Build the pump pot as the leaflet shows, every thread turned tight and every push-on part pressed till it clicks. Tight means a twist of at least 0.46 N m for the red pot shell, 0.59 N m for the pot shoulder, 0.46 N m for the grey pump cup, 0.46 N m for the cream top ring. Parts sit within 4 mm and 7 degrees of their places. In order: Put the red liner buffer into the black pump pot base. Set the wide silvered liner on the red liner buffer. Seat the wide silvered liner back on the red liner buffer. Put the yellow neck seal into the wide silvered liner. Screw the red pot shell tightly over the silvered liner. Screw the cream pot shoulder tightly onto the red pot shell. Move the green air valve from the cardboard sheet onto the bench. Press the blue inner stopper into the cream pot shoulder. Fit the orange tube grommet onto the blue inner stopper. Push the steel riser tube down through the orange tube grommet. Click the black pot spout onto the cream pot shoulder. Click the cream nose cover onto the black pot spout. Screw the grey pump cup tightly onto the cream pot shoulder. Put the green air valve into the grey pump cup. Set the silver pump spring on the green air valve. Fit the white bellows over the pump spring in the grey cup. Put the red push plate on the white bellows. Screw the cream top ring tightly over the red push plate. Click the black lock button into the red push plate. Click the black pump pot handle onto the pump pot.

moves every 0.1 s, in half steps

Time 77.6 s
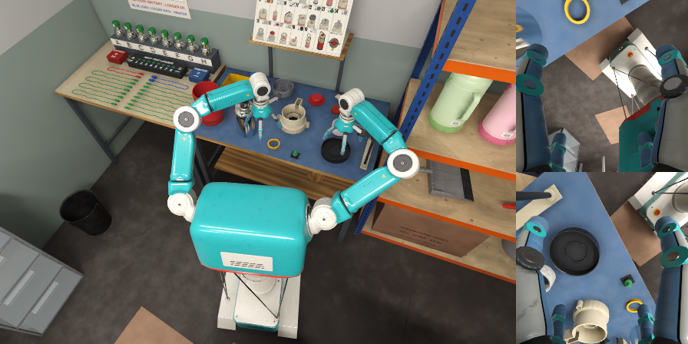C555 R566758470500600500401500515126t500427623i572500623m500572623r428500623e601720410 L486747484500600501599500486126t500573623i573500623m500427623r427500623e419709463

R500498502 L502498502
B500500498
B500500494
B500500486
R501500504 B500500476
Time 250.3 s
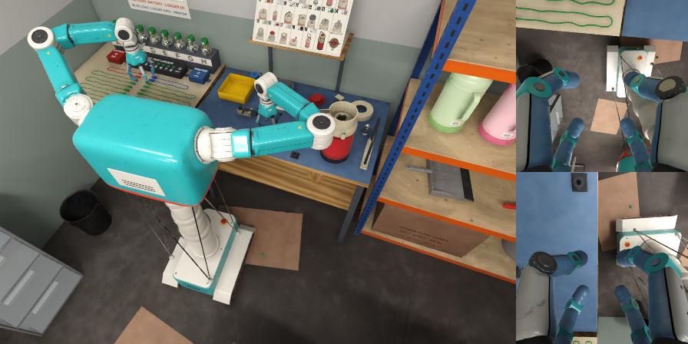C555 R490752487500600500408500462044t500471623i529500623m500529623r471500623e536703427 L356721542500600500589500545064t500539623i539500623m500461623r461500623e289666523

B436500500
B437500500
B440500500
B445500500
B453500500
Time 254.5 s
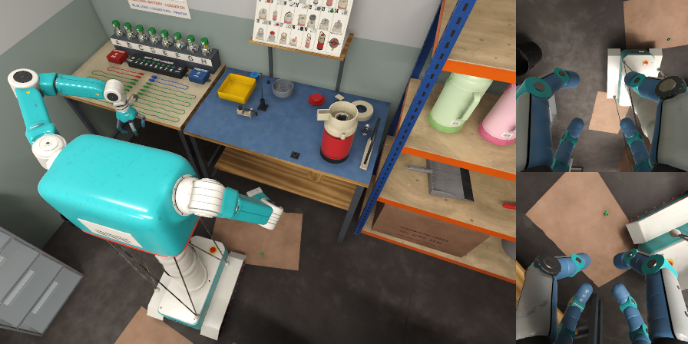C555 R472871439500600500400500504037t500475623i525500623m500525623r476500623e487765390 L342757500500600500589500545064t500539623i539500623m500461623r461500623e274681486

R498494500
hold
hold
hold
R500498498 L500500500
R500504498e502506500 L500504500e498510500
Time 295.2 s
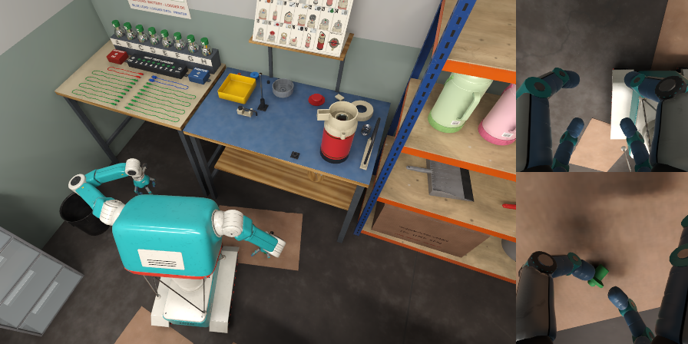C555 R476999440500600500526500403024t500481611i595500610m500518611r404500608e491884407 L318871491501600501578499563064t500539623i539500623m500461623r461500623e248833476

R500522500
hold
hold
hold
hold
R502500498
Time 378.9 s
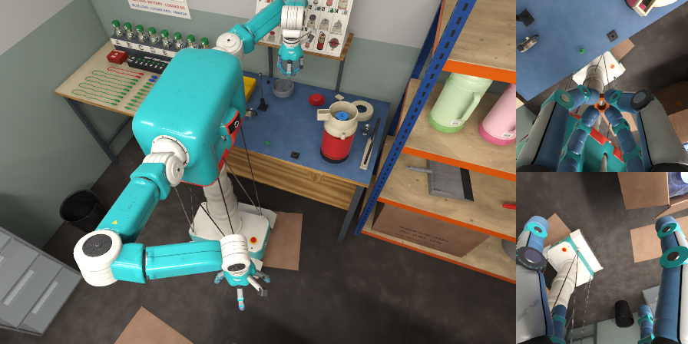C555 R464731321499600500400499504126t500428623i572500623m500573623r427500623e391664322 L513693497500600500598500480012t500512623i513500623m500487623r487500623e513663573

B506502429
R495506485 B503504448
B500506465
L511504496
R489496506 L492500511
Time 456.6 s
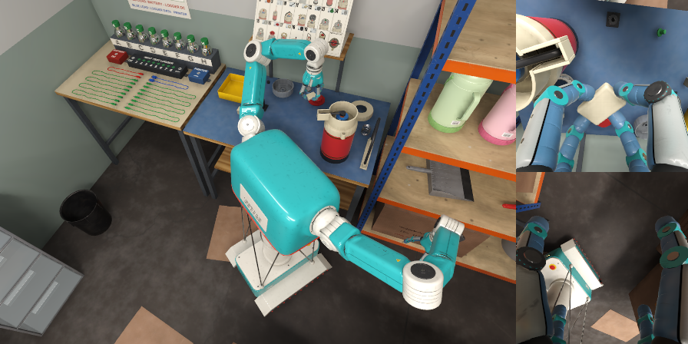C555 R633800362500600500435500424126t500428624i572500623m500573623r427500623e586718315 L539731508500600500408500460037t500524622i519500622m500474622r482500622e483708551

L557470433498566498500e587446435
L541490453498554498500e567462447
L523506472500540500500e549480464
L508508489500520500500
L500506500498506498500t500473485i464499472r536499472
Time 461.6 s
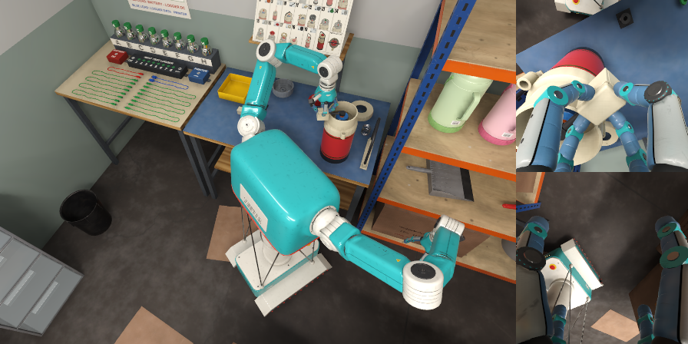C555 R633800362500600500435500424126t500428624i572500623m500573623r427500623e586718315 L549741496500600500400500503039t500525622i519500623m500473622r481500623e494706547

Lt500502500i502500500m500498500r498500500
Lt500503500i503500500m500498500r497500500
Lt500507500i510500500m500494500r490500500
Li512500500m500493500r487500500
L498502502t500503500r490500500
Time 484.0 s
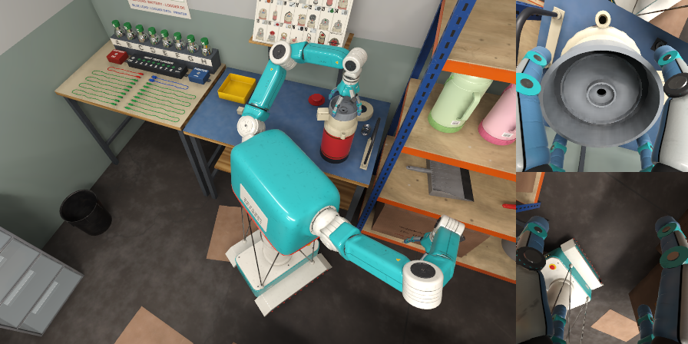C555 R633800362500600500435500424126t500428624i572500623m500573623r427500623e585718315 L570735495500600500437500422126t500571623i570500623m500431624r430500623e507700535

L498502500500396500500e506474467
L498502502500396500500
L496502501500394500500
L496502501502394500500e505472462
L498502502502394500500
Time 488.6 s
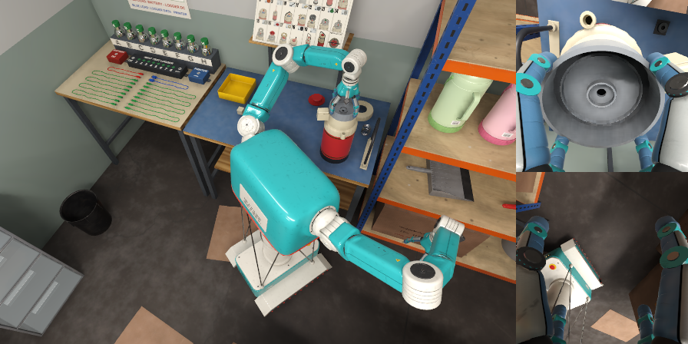C555 R633800362500600501435500424126t500428624i572500623m500573623r427500623e585718315 L570736495501600501411501455112t500563624i563500624m500437624r438500624e511707538

L496522499498558502500
L498502502500494500500
hold
hold
hold
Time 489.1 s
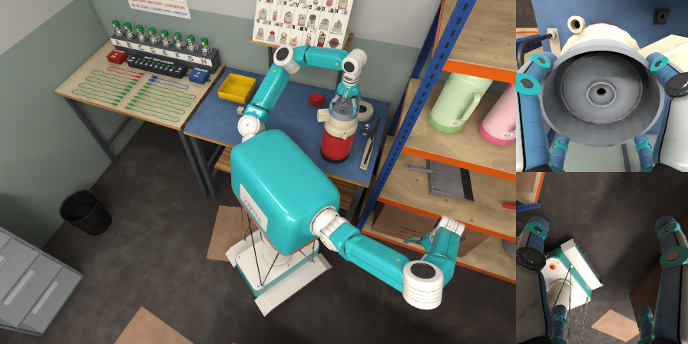C555 R633800362500600500435500424126t500428624i572500623m500573623r427500623e585718315 L570736496501600502407502463112t500563624i563500624m500437624r438500624e512708538

hold
Lt500472501i457500498m500542498r542500498
Lt500488502i482500502m500518502r518500502
Lt500501500i501500500m500499500r499500500
Lt500502500i502500500m500498500r498500500
Lt500503500i503500500m500497500r497500500
Lt500503500i503500501m500497501r497500501
Lt500507500i506500500m500493500r493500500
Li504500500m500495500
hold
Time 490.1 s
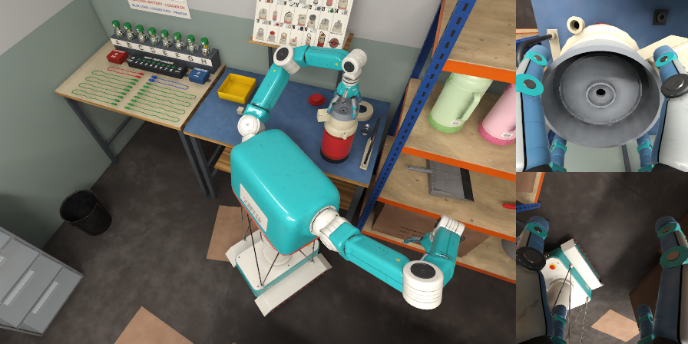C555 R633800362500600500435500424126t500428624i572500623m500573623r427500623e585718315 L570736496501600501407501463126t500572624i572500623m500428624r428500624e512708538

hold
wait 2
L498480502e512474468
L498462502e508460459
L496470501e510472465
Le515488474
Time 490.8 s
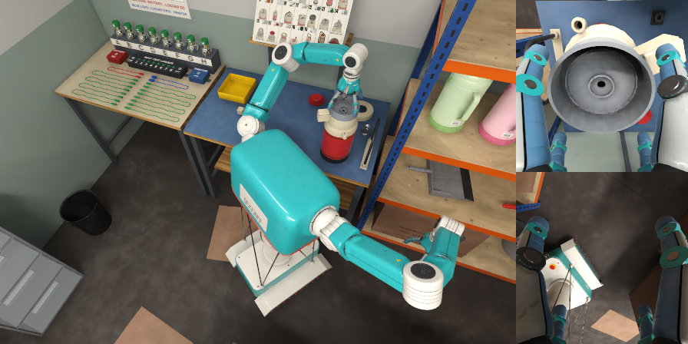C555 R633800362500600501435500424126t500428624i572500623m500573623r427500623e585718315 L570730495501600501407501463126t500573624i572500623m500428624r428500624e510703536

hold
hold
R498500502 L496500499
R498496502 L496496499
R499488504e501496494 L496488501e528494483
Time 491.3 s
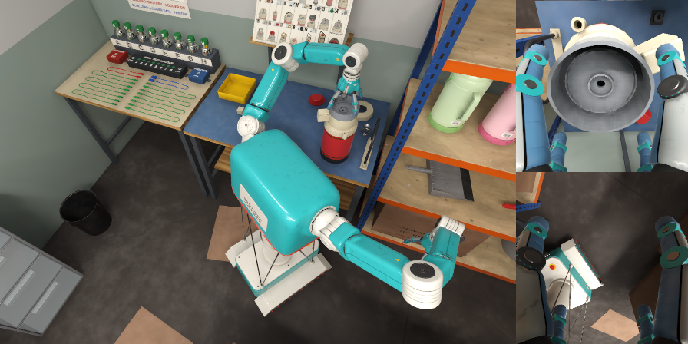C555 R633800362500600500435500424126t500428624i572500623m500573623r427500623e585717315 L570730495501600501407501463126t500573624i572500623m500428624r428500624e510703535

R499478504e504492491 L496480501e529490485
R497470504e502488488 L496474501e528480483
R497464504500500498500e500484488 L496466501e526472478
R499456504e500478488 L498456502500500498500e525466476
R499450504e500474490 L496450501e525462472
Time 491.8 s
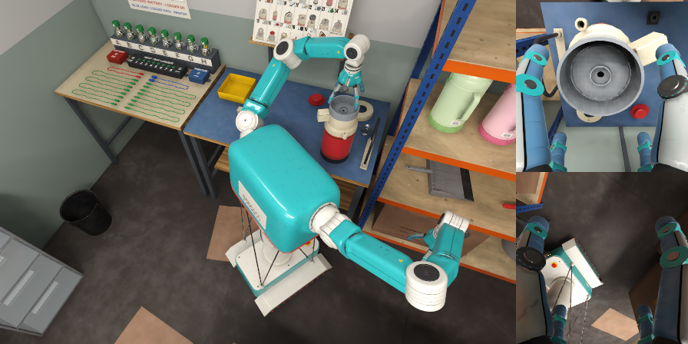C555 R633790362501600501435501424126t500428624i572500623m500573623r427500623e585712313 L570721495501600501407502463126t500573624i572500623m500428624r428500624e512698536

R499452504e500474490 L496454499e523462472
R497458504e502478490 L498460502e521462473
R497462504e502480490 L498464502e521460475
R499462504e504480491 L496462501e521460475
R499458504e503478492 L496460501e521458473
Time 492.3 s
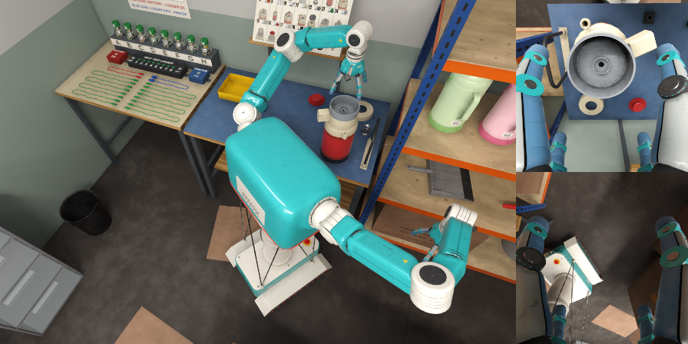C555 R633778361501600501435501424126t500428624i572500623m500573623r427500623e585706310 L570708495502600501407502463126t500573624i572500623m500428624r428500624e513689535

R499462506e501478492 L498464502e521458473
R499460506e501474494 L498462502e521458473
R499462504e501474494 L497462504e519458475
R499462504e501474494 L496464501e519458475
R499460506e501472496 L496462501e521458473
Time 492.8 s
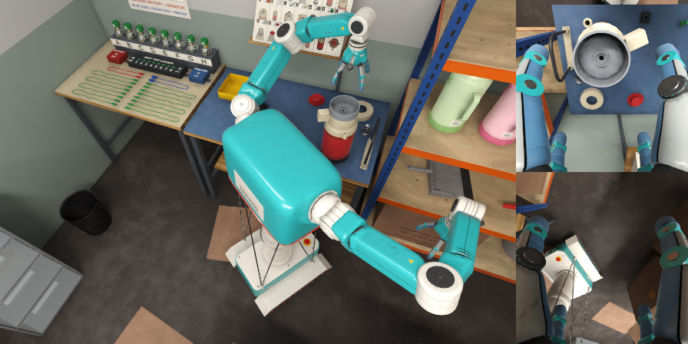C555 R633767361501600501435501424126t500428624i572500623m500573623r427500623e586700308 L570698495502600501407502463126t500573624i572500623m500428624r428500624e513679534

R499460504e499468496 L498462502e521458473
R497462506e499468496 L498464502e521458473
R497464506e499468496 L496464501e521458475
R499460506e499466496 L495462503e519456475
R499458504e498464498 L497460504e519454473
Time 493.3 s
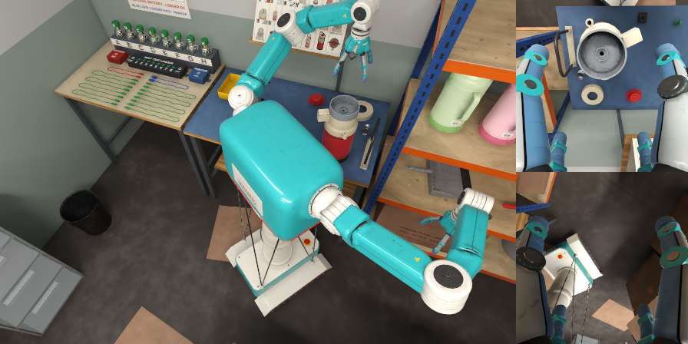C555 R633756361501600501435501424126t500428624i572500623m500573623r427500623e587692307 L570687495502600501407502463126t500573624i572500623m500428624r428500624e513669534

R499462504e498464498 L498462502e519454473
R499462504e498462498 L496462501e519454473
R499460506e498462498 L496464501e519454473
R499462506e498462498 L495464503e519454473
R499462506e496460497 L497462504e519454473
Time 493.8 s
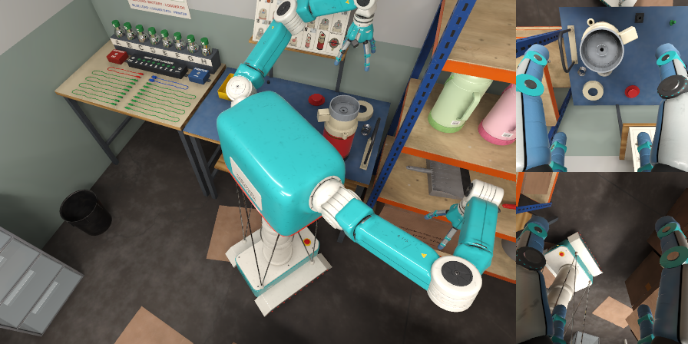C555 R633746361501600501435501424126t500428624i572500623m500573623r427500623e587683307 L570676495501600501407502463126t500573624i572500623m500428624r428500624e513658533

R499460506e496458497 L497462504e519454473
R497462504e496460497 L496464501e521454473
R497462504e496458497 L496464501e521454473
R497462506e496456497 L496462501e521452473
R499464506e498458498 L498466502e521454475
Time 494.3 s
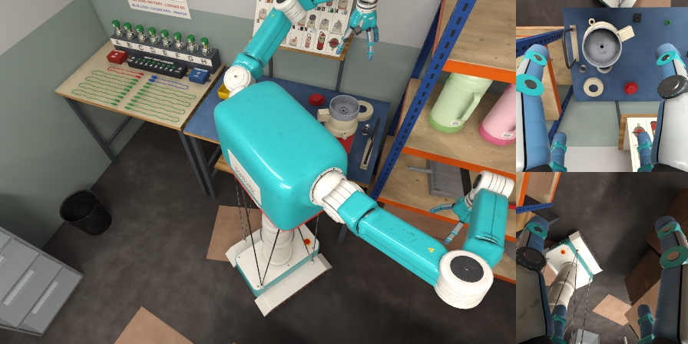C555 R633735361501600501435501424126t500428624i572500623m500573623r427500623e587673306 L570665495501600501407502463126t500573624i572500623m500428624r428500624e513648533

R499472506e498462498 L497474504e520458477
R499482506e498472498 L495482503e520468477
R497490506e496482497 L496490501e521480473
R497496504e494488499
hold
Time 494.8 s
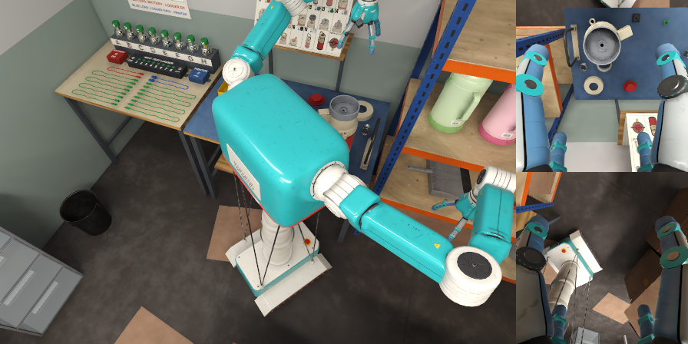C555 R633730362500600501435501424126t500428624i572500623m500573623r427500623e588668306 L570661495501600501407502463126t500573624i572500623m500428624r428500624e512642534

hold
hold
L486524512t500497500i497500500m500503500r503500500e504492491
L474552522t500488500i489500500m500511500r511500500e486494510
L461576534498500502500i489500499m500511499e477510526
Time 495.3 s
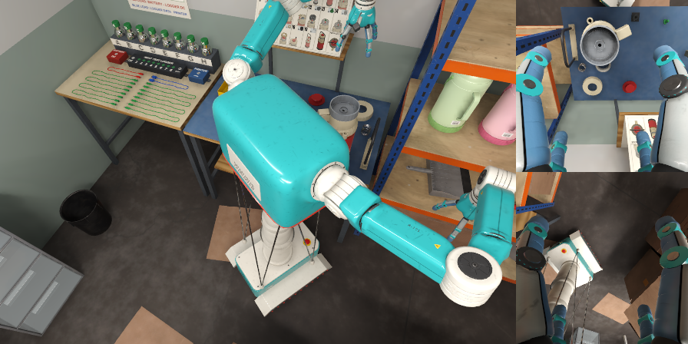C555 R633730361501600501435501424126t500428624i572500623m500573623r427500623e588668306 L568666497502600502407502463123t500568624i568500624m500432624r432500624e508642537

L454592538498498502500t500490499i490500499m500509499r510500499
L450602540t500494499i489500499m500509499r509500499
L450606540500496500500t500494499i488500500m500511499r510500499
L450608540500494500500t500495500i487500500m500511500r511500500
L448606537t500494500i487500500m500512500r512500500
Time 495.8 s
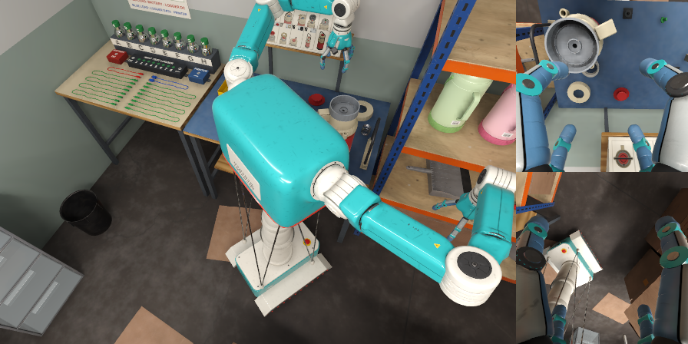C555 R633730362501600501435501424126t500428624i572500623m500573623r427500623e588668306 L556693508501600501408502460093t500555623i550500623m500449623r449500623e494655552

L449608535498496500500t500493500i488500500m500512500r512500500e475542524
L450608531498494500500t500492500i488500500m500512500r512500500e476538520
L450608529500492500500t500491500i488500500m500512500r512500500e481542517
L450608528500494500500t500491500i488500500m500512500r512500500e483542513
L449610525498494502500t500489500i488500500m500512500r512500500e484542511
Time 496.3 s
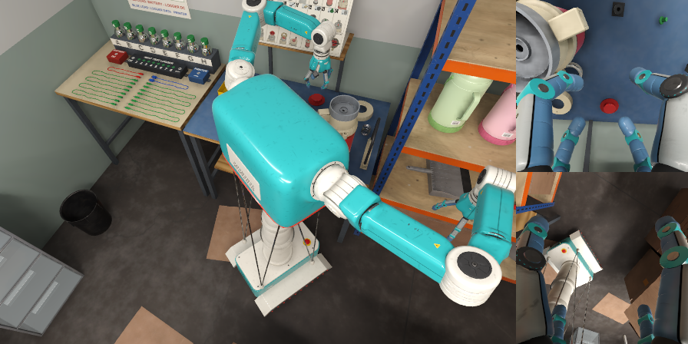C555 R633730361500600501435501424126t500428624i572500623m500573623r427500623e588668306 L544723516501600501410502455064t500543623i532500623m500466623r466500623e480668560

L447608523498492502500t500488500i488500500m500512500r512500500
L444608518500492500500t500488500i495500500m500511500r511500500
L440608516500492500500t500488500i495500500m500505500r506500500
L439606511500492500500t500488500i497500500m500505500r505500500
L436604507500492500500t500497499i493500498m500507498r507500498
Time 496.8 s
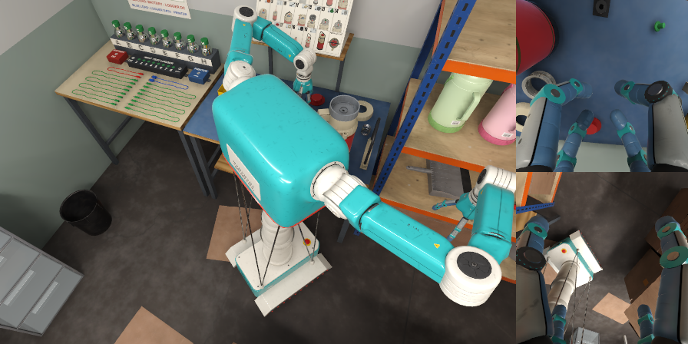C555 R633730361501600501435501424126t500428624i572500623m500573623r427500623e588668306 L529752521500600501414501449033t500525623i522500623m500478623r479500623e468680562

L431600502498490500500t500489495i480500491m500520491r520500491
L425598499498488500500t500497499i497500499m500504499r504500499
L420592494500488500500t500489497i490500495m500511495r511500495
L415588489500488500500t500503502i510500504m500490504r490500504e481546494
L413586484500486500500t500503503
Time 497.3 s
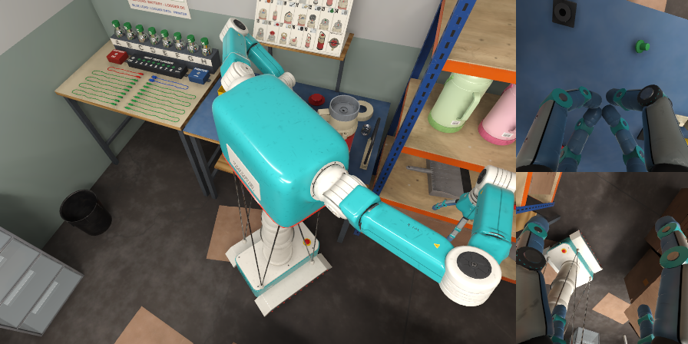C555 R633730361501600501435501424126t500428624i572500623m500573623r427500623e588668306 L509778519500600501420500440011t500515620i510500619m500490619r491500619e456692562

L414584482500484500500t500505503i509500504m500490504
L416578483498486500500
L424572484498486500500
L445562488500486500500
L467548492500490500500
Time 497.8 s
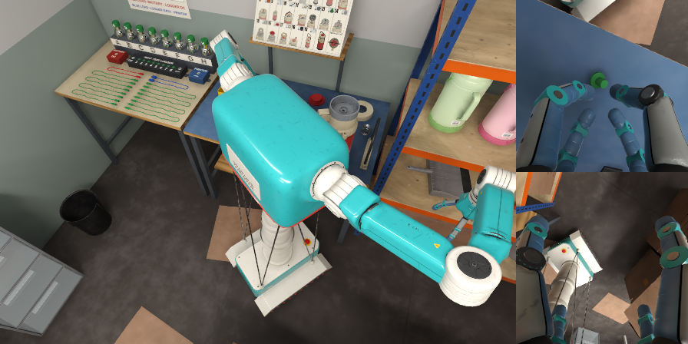C555 R633730361501600501435501424126t500428624i572500623m500573623r427500623e588668306 L488798515500600500429500430026t500520623i519500623m500481623r481500623e446702558

L484526497500494500500
L494510501
hold
hold
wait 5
L499504504
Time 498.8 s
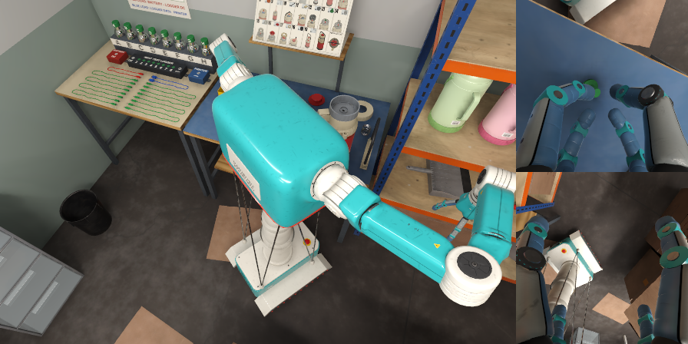C555 R633730361501600501435501424126t500428624i572500623m500573623r427500623e588668306 L487802514500600500431500428026t500520623i519500623m500481623r481500623e445705558

hold
L500504502
hold
hold
L498504502500500488500
L495506503500500478500
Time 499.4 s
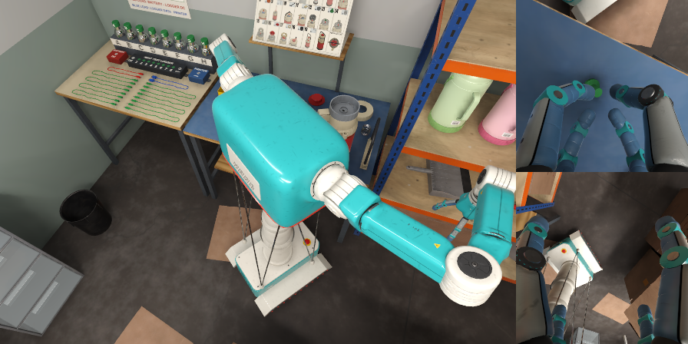C555 R633730361501600501435501424126t500428624i572500623m500573623r427500623e588668306 L487802514503600500431503428026t500520623i519500623m500481623r481500623e444704557

L491508503500500478500
L494508499500500480500e464516485
L498508498500500480500e437532468
L500506498499500482500e417542452
L495506503499500484500e413542441
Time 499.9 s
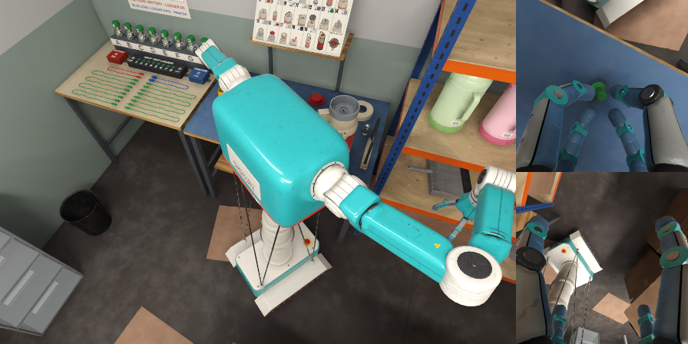C555 R633730361501600501435501424126t500428624i572500623m500573623r427500623e588668306 L487803514522597500432515428026t500520623i519500623m500481623r481500623e428707551

L495506503501502484500e420542437
L497506504501502482500e420542426
L497508504500500476500e415544409
L495508505501498474500e420540402
L493508505501498472500e435532409
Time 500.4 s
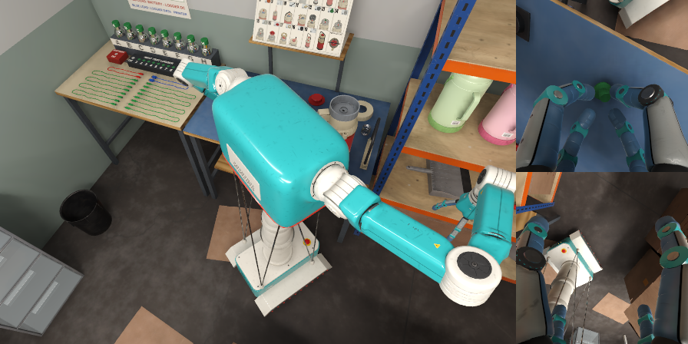C555 R633730361501600501435501424126t500428624i572500623m500573623r427500623e588668306 L486804514540592500436528428026t500520623i519500623m500481623r481500623e405714531

L495508505501500472500e451524422
L495510503501500472500e463520434
L496508501502500478500e475516449
hold
L498504502
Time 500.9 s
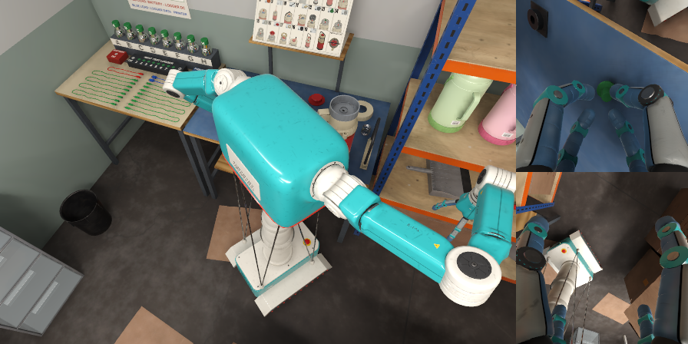C555 R633730361501600501435501424126t500428624i572500623m500573623r427500623e588668306 L485805515557582501443541429026t500520623i519500623m500481623r481500623e397716519

hold
hold
L500504502
L498510502
L498514502
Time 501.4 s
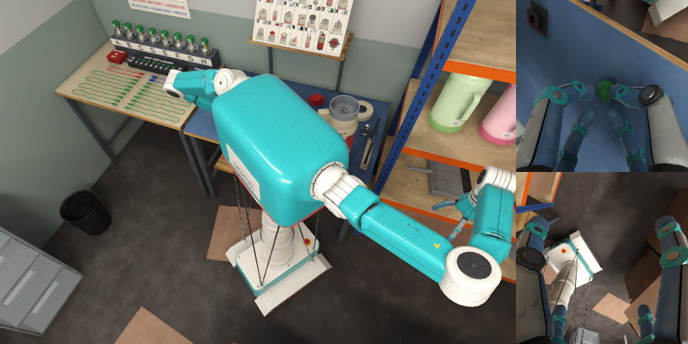C555 R633730361501600501435501424126t500428624i572500623m500573623r427500623e588668306 L485805515557582501443541429026t500520623i519500623m500481623r481500623e397716519

L498514502e496522475
L500514502e497524473
L502514502
L506512501
L506514501
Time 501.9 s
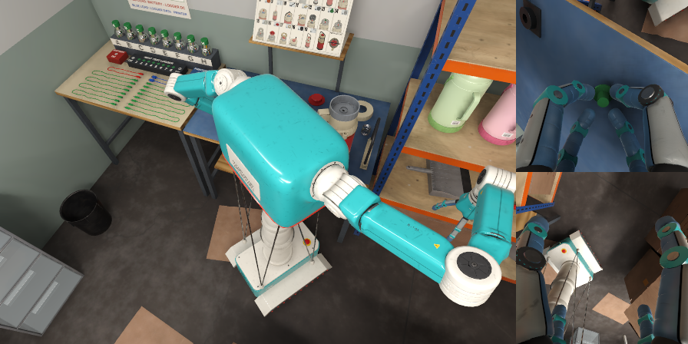C555 R633730361501600501435501424126t500428624i572500623m500573623r427500623e588668306 L486808515557582501443541429026t500520623i519500623m500481623r481500623e398719518

L504514503e500524476
L504512503
hold
hold
Lt500498500m500501500
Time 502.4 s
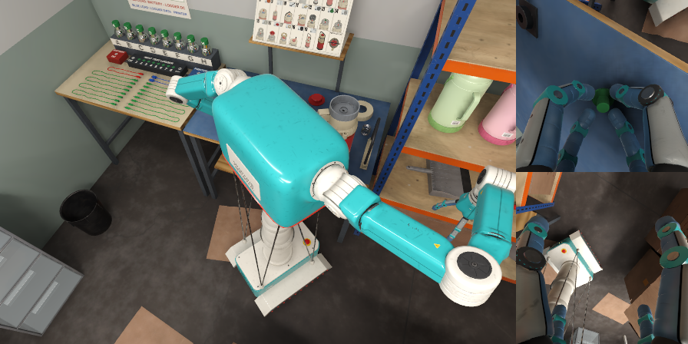C555 R633730361501600501435501424126t500428624i572500623m500573623r427500623e588668306 L487810515557582501443541428026t500520623i519500623m500481623r481500623e399722516

Lt500494500i496500500m500505500r504500500
hold
Lt500494500i496500500m500505500r504500500
Lt500494500i495500500m500505500r505500500
Lt500494500m500505500
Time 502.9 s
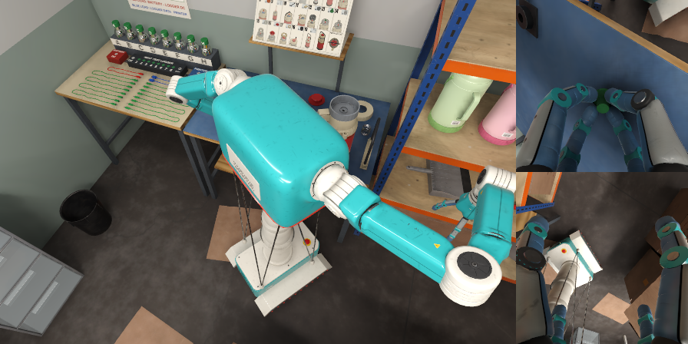C555 R633730361501600501435501424126t500428624i572500623m500573623r427500623e588668306 L487810515557582501443541428013t500512624i515500623m500486623r485500623e399722517

Lt500494500i495500500m500505500r505500500
Lt500500499i495500500m500501499r501500500
Li495500500
Lt500498499i498500500m500503499r502500499
Lt500493498i496500497m500508497r508500497
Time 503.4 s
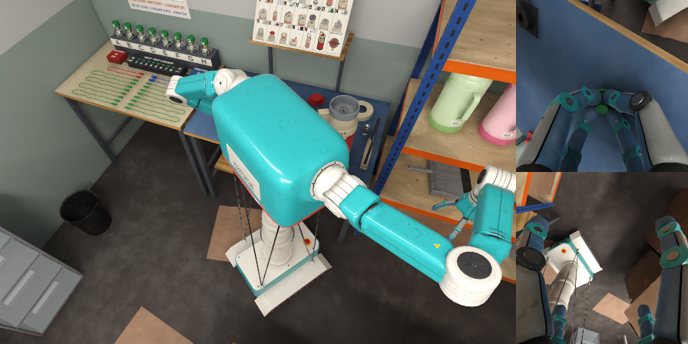C555 R633730361501600501435501424126t500428624i572500623m500573623r427500623e588668306 L487810515557582501443540428011t500511623i510500624m500487624r486500624e399721517

Lt500489496i490500494m500514494r513500494
Lt500491496m500513494r511500495
Li491500495
hold
Lr511500494
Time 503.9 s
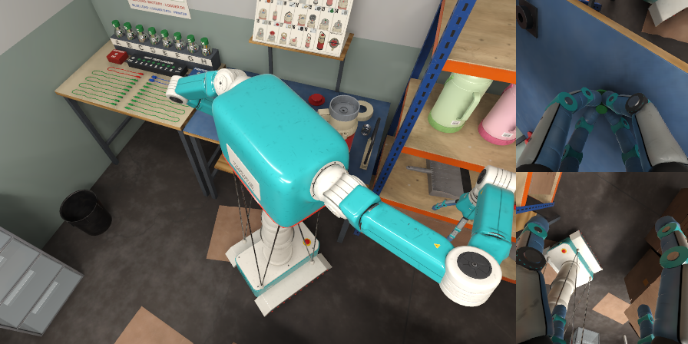C555 R633730361501600501435501424126t500428624i572500623m500573623r427500623e588668306 L487810515557582501443541428007t500509624i509500623m500488624r488500623e399722517

hold
Lt500492495i491500495m500513493
Lr511500494
Lt500492495i490500495
L498504500r512500494
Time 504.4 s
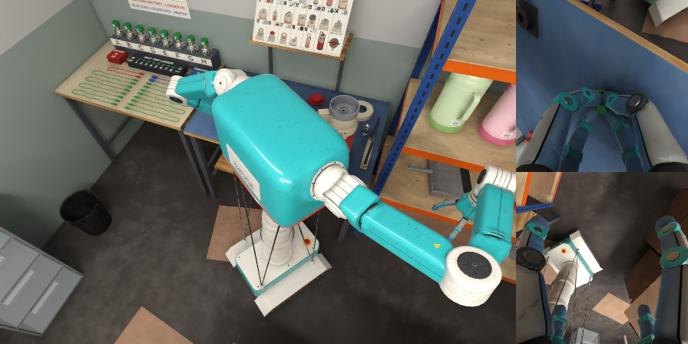C555 R633730361501600501435501424126t500428624i572500623m500573623r427500623e588668306 L487810515557582501443541428006t500508623i509500623m500489623r488500623e399722517

Lt500491496
Lm501514493
L498504502t500491495i490499494
Lm501514492r512499494
L498502502
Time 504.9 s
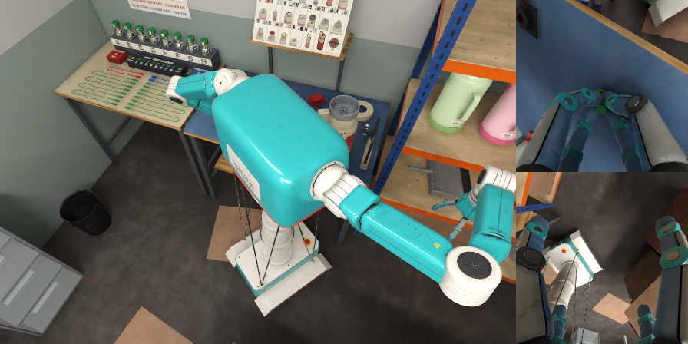C555 R633730361501600501435501424126t500428624i572500623m500573623r427500623e588668306 L487810515557582501443541428005t500508623i509500622m500489623r489500623e399722516

L498492502
L500482502499500504500e489504480
L502478502499500514500e495510481
L500480500498500524500e505516493
L500482502499502530500
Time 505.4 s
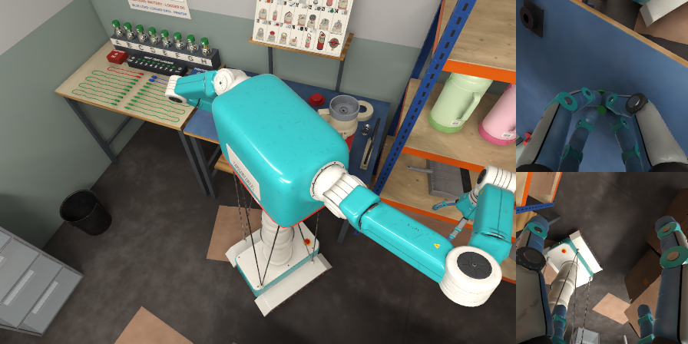C555 R633730361501600501435501424126t500428624i572500623m500573623r427500623e588668306 L487805515549587501440534428005t500508623i509500622m500489623r489500623e398721517

L500484502500502535500
L502486502500500535500i490499495m501514492r512499493
L500488502500500533500t500490494i490499495m501514492r512499493
L500488502498500532500i490499495m501514492r512499493
L500486502498500534500i490499495m501514492r512499494e557538533
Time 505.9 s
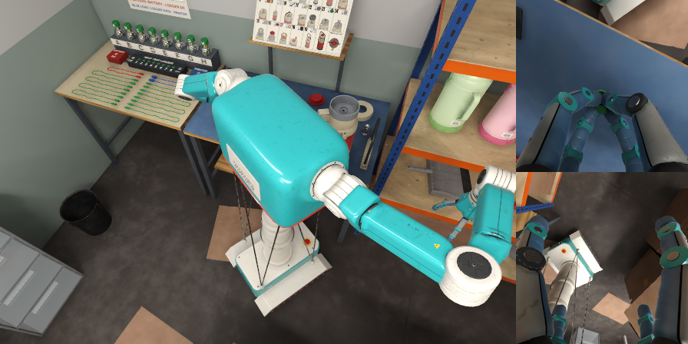C555 R633730361501600501435501424126t500428624i572500623m500573623r427500623e588668306 L487800515520598500432514428005t500508623i509500622m500489623r489500623e406726524

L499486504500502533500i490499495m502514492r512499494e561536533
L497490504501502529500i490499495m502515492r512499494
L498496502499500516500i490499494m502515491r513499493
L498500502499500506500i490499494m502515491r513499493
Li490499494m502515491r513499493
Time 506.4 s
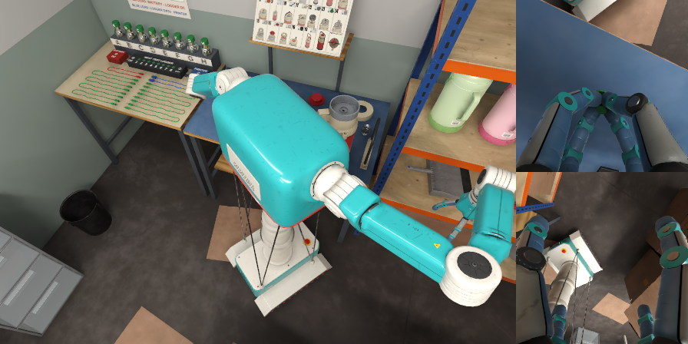C555 R633730361501600501435501424126t500428624i572500623m500573623r427500623e588668306 L487798515500600500430500428005t500508623i509500622m500489623r489500623e415730530

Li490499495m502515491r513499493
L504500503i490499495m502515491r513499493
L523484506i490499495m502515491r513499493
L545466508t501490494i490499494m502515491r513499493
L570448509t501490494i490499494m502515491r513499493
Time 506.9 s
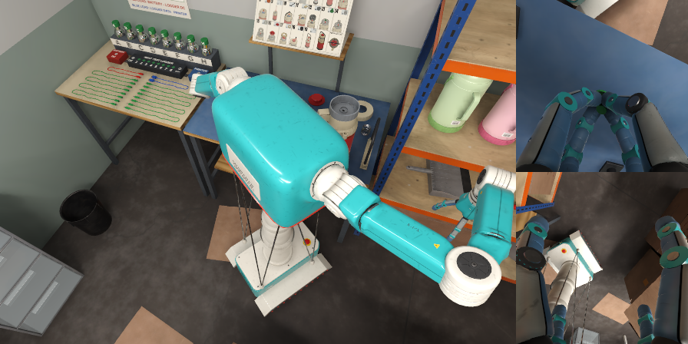C555 R633730361501600501435501424126t500428624i572500623m500573623r427500623e588668306 L493793515500600500430500428005t500507623i509500622m500489623r489500623e420732532

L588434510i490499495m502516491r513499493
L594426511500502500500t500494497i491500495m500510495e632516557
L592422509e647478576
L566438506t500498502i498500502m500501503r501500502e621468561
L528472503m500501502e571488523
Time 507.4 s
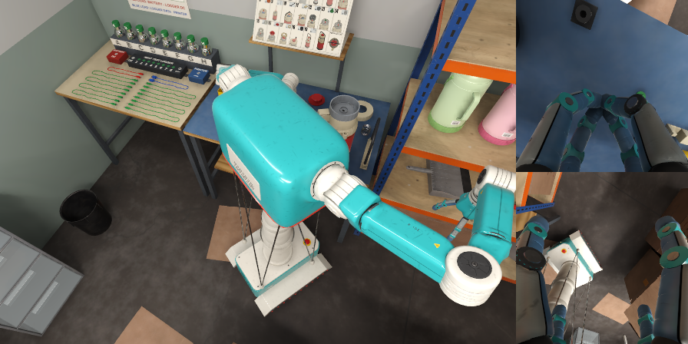C555 R634730362501600501435501424126t500428624i572500623m500573623r427500623e588668306 L516774517500600500430500429000t500505623i508500622m500493622r491500622e447729547

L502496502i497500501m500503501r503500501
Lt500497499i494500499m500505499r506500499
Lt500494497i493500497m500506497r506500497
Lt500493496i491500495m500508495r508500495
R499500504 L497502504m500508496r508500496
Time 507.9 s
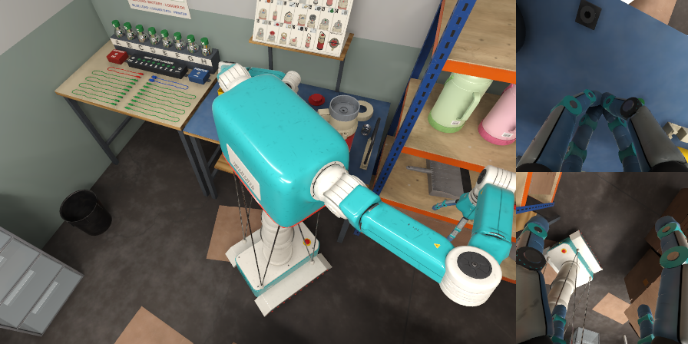C555 R633730361501600501435501424126t500428624i572500623m500573623r427500623e588668306 L517773517500600500430500429000t500505624i508500625m500494624r491500624e448728548

hold
L488510510t500497497i494500496m500505497r505500497
L476522520t500507499i504500499m500495499r496500499
L461536536t500516500i514500499m500485499r487500499
L447548547t500516500i516500500m500483500r485500500
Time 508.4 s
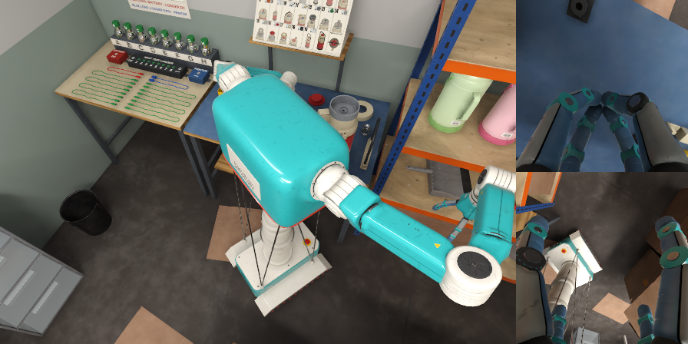C555 R633730361501600501435501424126t500428624i572500623m500573623r427500623e587668306 L512777521500600500430500429008t500512623i512500623m500490623r488500623e441726548

L437556554t500512500i512500500r488500500
L434560559
L437558558m500497500e455482488
L442554552
L451544544
